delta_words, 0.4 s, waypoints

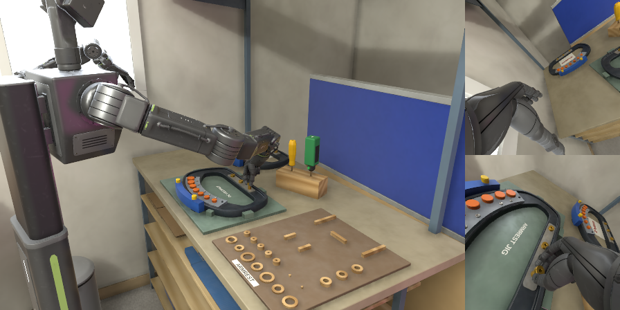R 52 551 1248, -10 97 -23, -34 18 92, 11, tips 12 26 104, 20 49 105, 5 51 105, -9 36 47, -18 35 43. L -477 242 1553, 1 100 0, -75 0 -66, 81, tips 13 10 103, 18 -89 104, 3 -90 105, -11 -90 102, -24 -88 86. Base. Camera 609, -1 33 94, 100 2 0

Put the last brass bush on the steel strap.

R down 2 away 3 tipaway 0 close 11t500508497i499497499m500495498r500500500l501499501 L right 0 tipaway 0 B500500500
